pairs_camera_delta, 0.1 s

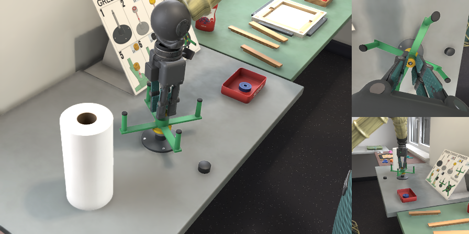R -31 -24 1118, -9 79 61, 49 57 -66, 19. Camera 779, 9 -78 -62

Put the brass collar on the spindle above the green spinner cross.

position x=+0 y=+4 z=+3 rotation rx=+0.0 ry=+0.0 rz=+0.1 grip=-5
